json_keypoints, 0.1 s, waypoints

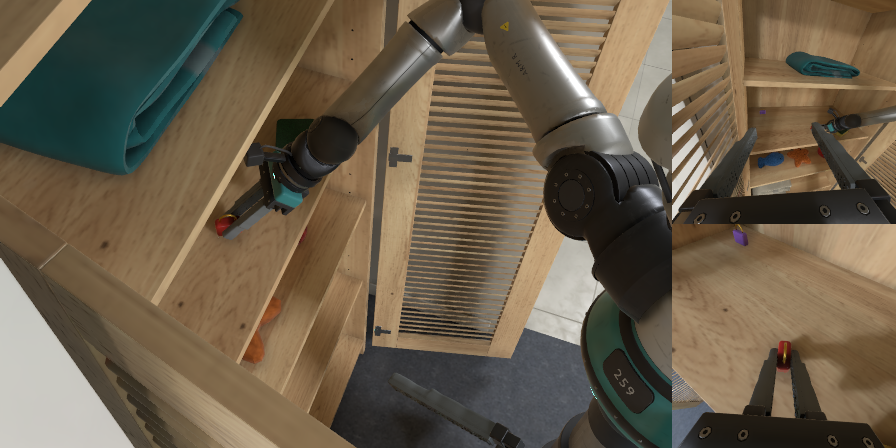R 385 -492 17, 68 -16 -71, -23 -97 0, 17. L 385 -13 350, 44 -85 -29, -83 -50 22, 80. Camera 498 167 969, -23 -52 -83, -91 41 -1
{"right": {"points": [302.8, -472.5, 102.2, 389.0, -473.5, 16.7, 380.5, -509.6, 16.6]}, "left": {"points": [332.5, 89.1, 385.2, 343.2, -38.3, 361.5, 426.7, 12.1, 339.3]}}

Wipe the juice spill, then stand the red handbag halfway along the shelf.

{"right": {"points": [303.1, -472.8, 101.3, 392.0, -461.2, 15.6, 377.6, -522.5, 15.5]}, "left": {"points": [332.7, 88.6, 385.2, 343.3, -38.7, 361.4, 426.8, 11.6, 339.2]}}
